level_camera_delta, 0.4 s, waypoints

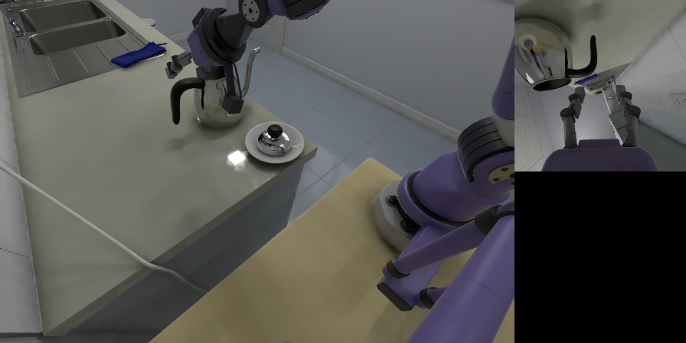R -132 194 388, -66 60 45, -71 -29 -64, 50. Camera 385, 0 79 61, 100 0 0

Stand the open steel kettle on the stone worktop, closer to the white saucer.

done
